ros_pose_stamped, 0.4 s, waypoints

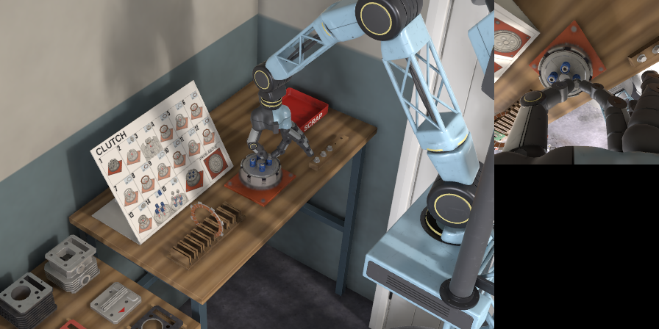R 633 14 112, 0 0 -100, -63 -78 0, 7, tips 0 -16 176, 30 116 164, 0 14 177, -30 115 164. Base. Camera -359 1367 1486, 48 -60 -65, -78 -63 1
pose: {position: {x: 0.6334, y: 0.0138, z: 0.1121}, orientation: {x: -0.942, y: 0.334, z: 0.001, w: 0.000}}
gripper: {position: 0.0071}
thumb: {thumb_x: 0.0000, thumb_y: -0.0160, thumb_z: 0.1758}
index: {index_x: 0.0303, index_y: 0.1160, index_z: 0.1638}
middle: {middle_x: 0.0000, middle_y: 0.0144, middle_z: 0.1774}
ring: {ring_x: -0.0303, ring_y: 0.1155, ring_z: 0.1637}
base: {forward: 0.0000, left: 0.0000, turn_left: 0.000}

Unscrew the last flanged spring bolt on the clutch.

pose: {position: {x: 0.6335, y: 0.0139, z: 0.1120}, orientation: {x: -0.999, y: -0.050, z: -0.001, w: 0.001}}
gripper: {position: 0.0000}
thumb: {thumb_x: 0.0000, thumb_y: -0.0067, thumb_z: 0.1722}
index: {index_x: 0.0303, index_y: 0.1034, index_z: 0.1722}
middle: {middle_x: 0.0000, middle_y: 0.0011, middle_z: 0.1723}
ring: {ring_x: -0.0303, ring_y: 0.1031, ring_z: 0.1716}
